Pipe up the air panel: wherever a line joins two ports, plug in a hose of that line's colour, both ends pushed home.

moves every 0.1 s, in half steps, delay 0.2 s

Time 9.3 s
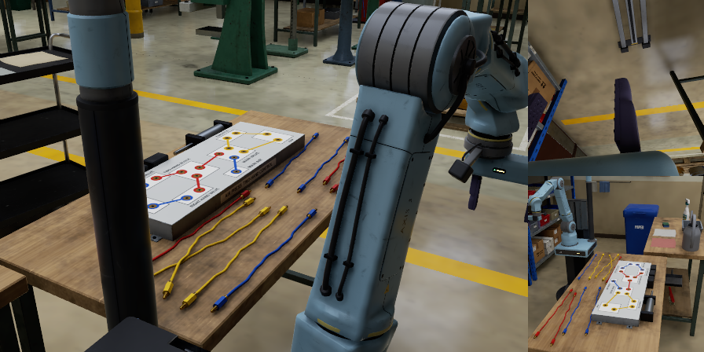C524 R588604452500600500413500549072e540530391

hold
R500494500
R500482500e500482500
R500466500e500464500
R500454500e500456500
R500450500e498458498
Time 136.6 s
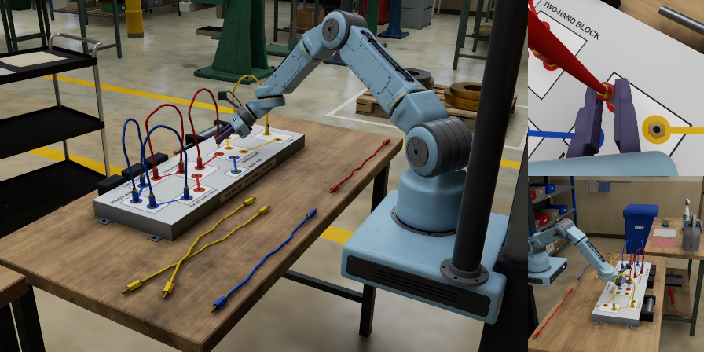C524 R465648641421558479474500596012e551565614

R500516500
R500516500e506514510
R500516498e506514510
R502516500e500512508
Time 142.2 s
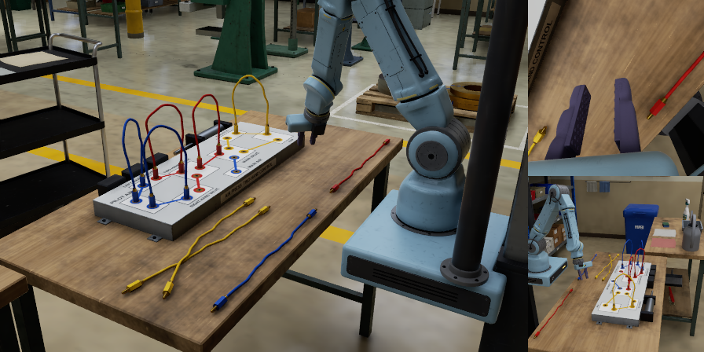C524 R535641619492592538598500521025e551523563

R538512474476530500500
R538514478476530500500
R534518476476530502500
R532522478476528504500
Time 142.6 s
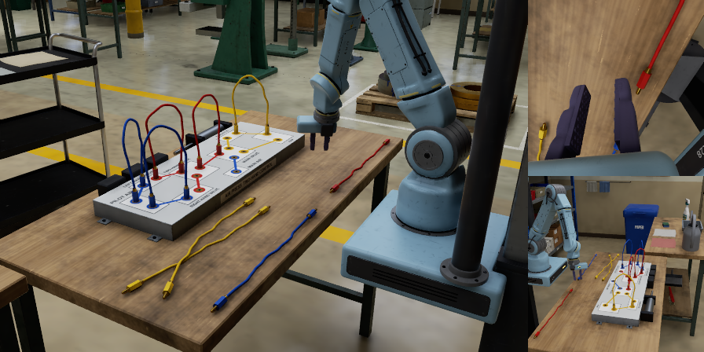C524 R544644613500598522600501497025e557522568

R530522480474528506500e528510544
R524524482474528506500e528514548
R518524486476528508500
R516522490476528510500
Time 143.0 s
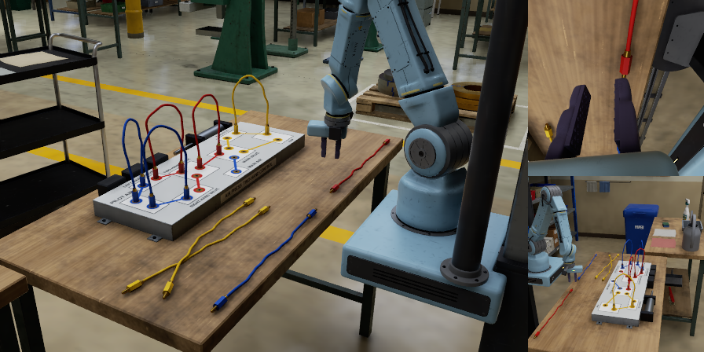C524 R552648608500600503597500475025e563523576

R514520490474528512500e552518556
R512516490476526512500e562520556
R510512492480522512500e558518546
Re532510524
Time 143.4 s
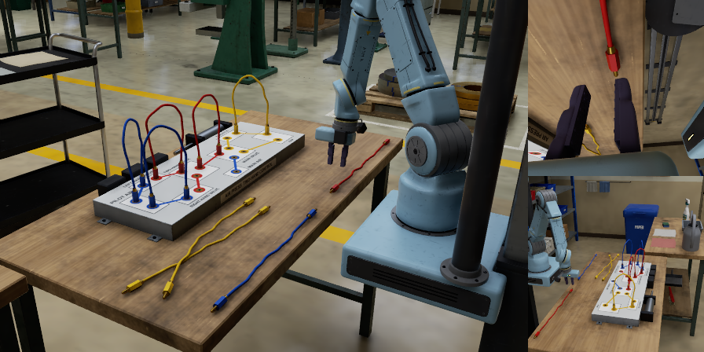C524 R555653606492598485589500455025e572527588

R500502500496504502500
hold
hold
R498522494488498508500
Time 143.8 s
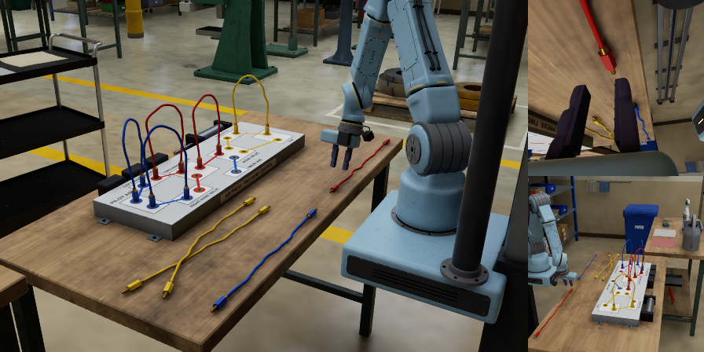C524 R556654605485596477584500445025e580529594

R494542488476496514500e548554572
R494544490472496518500e564566582
R494534490474496518500e562564570
R496528492482496512500e544552550
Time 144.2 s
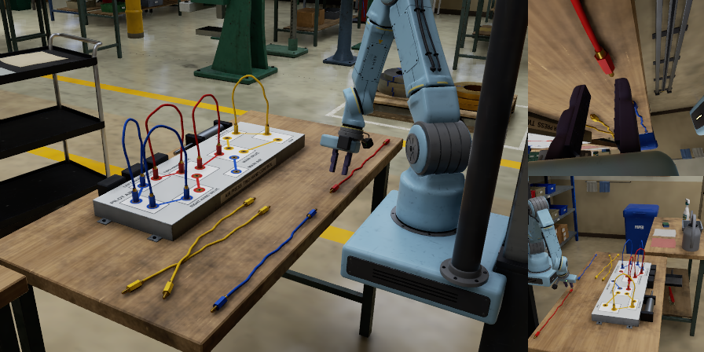C524 R555660603479591465585499447025e589539607

R496524494490498506500e526538532
R496518494e512524520
R498516494e508518514
R498512496e504512508
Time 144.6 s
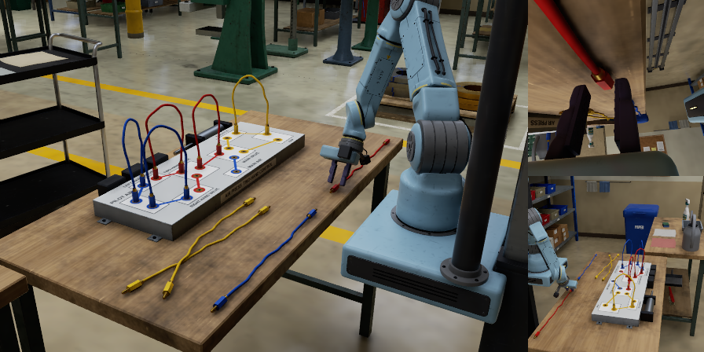C524 R554665602473585455586500449025e595547614

R500508498e500508504
R500504500e498504502
Re500502502
R500502500500500500474
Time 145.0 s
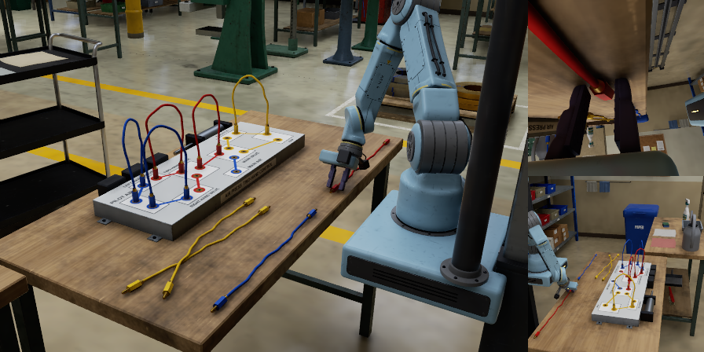C524 R554668601473585454586500449025e596550616

hold
hold
hold
hold
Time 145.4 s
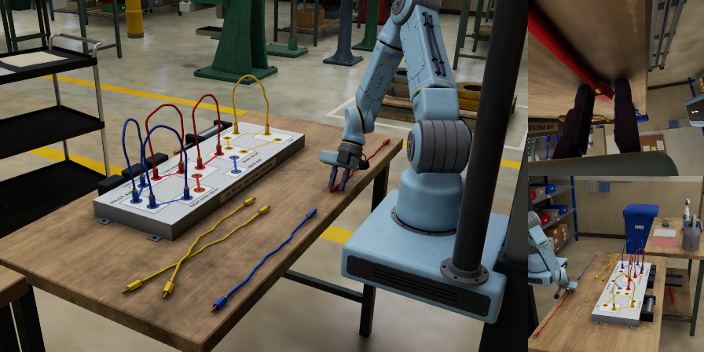C524 R554668601473585454586500449015e596550616

hold
hold
hold
R500482500504496498500
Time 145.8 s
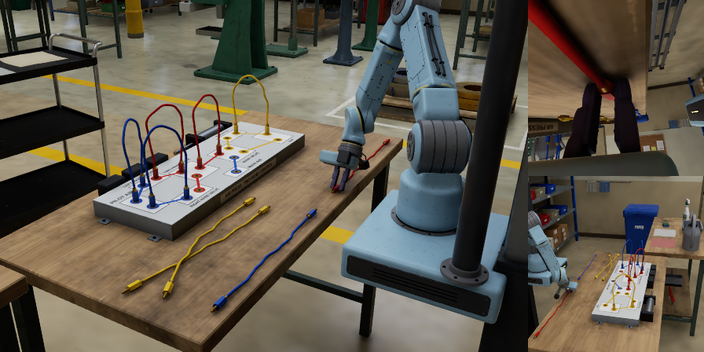C524 R554668601473585454586500449014e596550616

R498462500510490496500
R486452502518484492500
R474452504522478488500
R458454504526476488500
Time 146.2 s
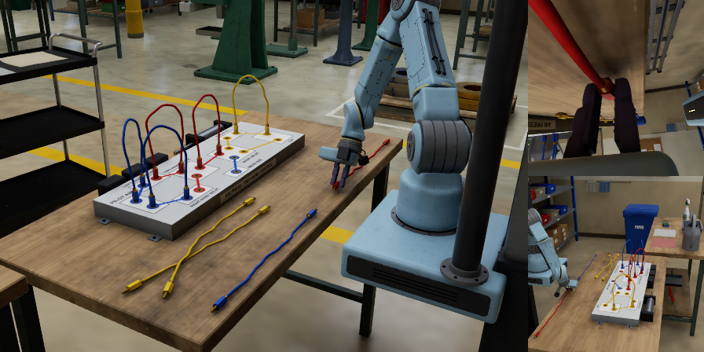C524 R554664601476587457588501452014e594545612

R446456506526476490500
R438460506528476490500
R436466508528476492500
R434470506528476494500
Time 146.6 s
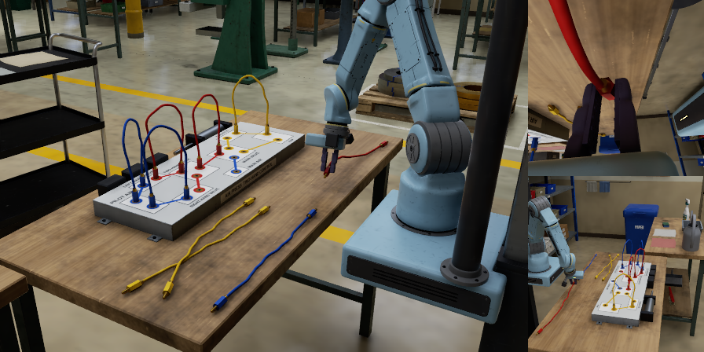C524 R546654602490595471595501468014e579532598

R434472508528476494500
R432472506528476496500
R432472506530476498500
R432474504530476500500
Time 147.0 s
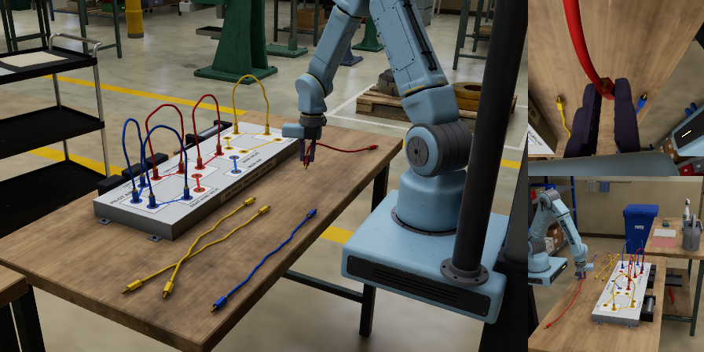C524 R531647604499600490599500486014e565527584

R430476502528476500500
R430480500528476500500
R428482498530476502500
R428486494530476504500
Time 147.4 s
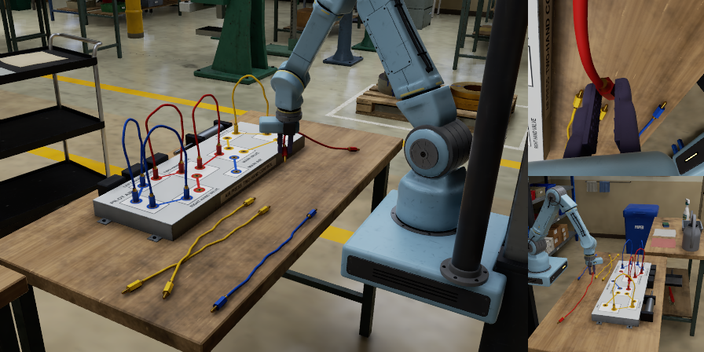C524 R514641605499599514600500507014e552525569

R430490494528476506500
R428492492528476508500
R428494488528476508500
R430496486528476508500
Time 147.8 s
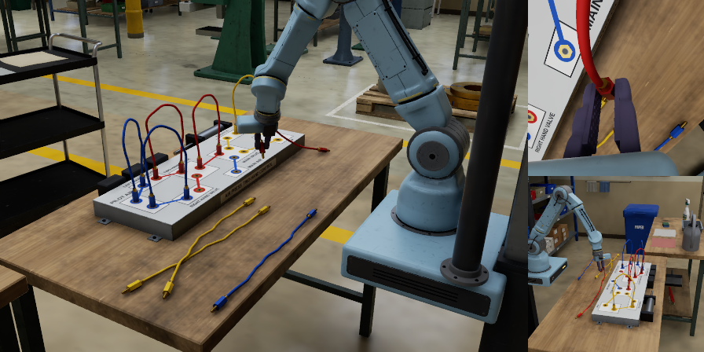C524 R500638604492594532597500522014e544526559

R432498488526478510500
R434500488524478512500
R434500488524478512500
R430502486526476512500
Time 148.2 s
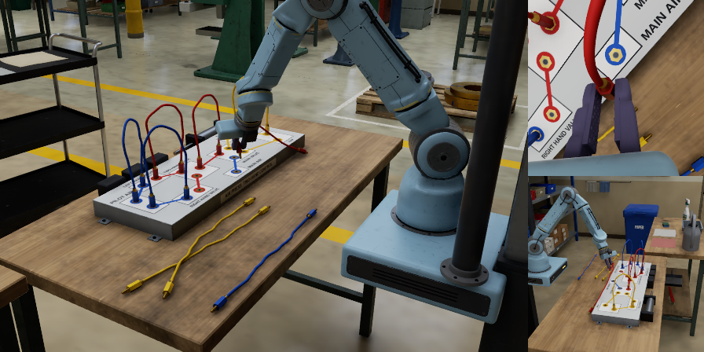C524 R485637601479585548592500539014e532531542

R428504488526476514500
R432508492524476516500
R438512498524476518500
R448518504524474518500e452628430
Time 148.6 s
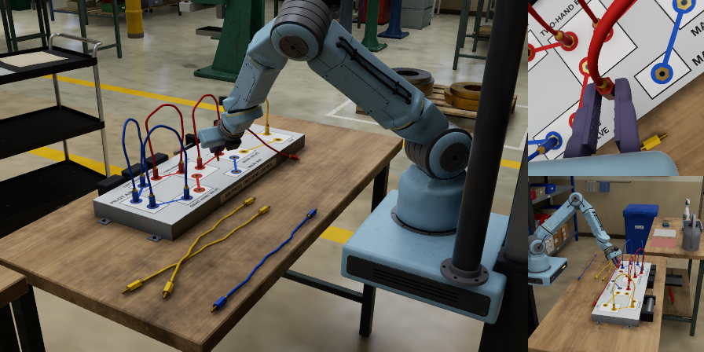C524 R470638599463573557584500554014e517548515

R462522510522476518500
R476524516516482514500
R482526516
R490520514502498502500
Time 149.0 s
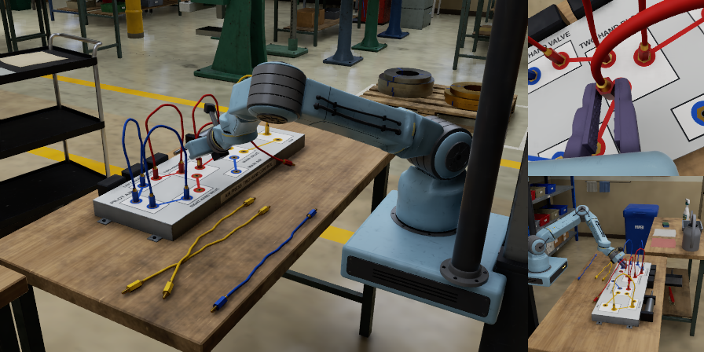C524 R458642600442555560572500570014e505579500

hold
hold
R502500500
R500502500
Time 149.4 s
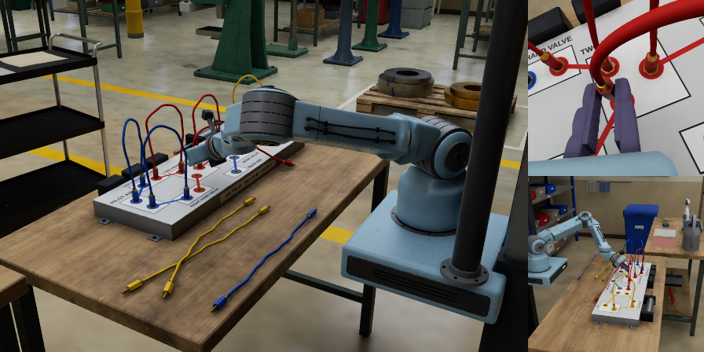C524 R456645602439553559570500572014e503583501

hold
hold
hold
R506512502
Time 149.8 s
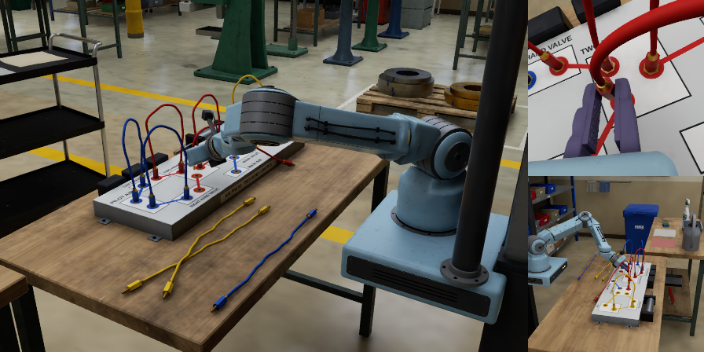C524 R456646602439553559570500571014e503583501

R510522502
R506522500
R502516500
R500514500
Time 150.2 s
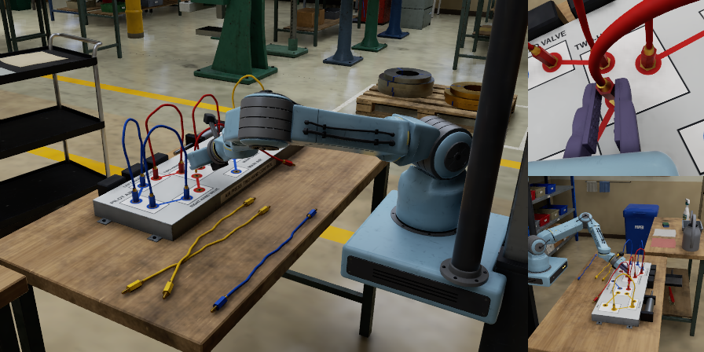C524 R457649602439553559570500571014e503585501

R500516500
R500518500
R500518500
R500516500
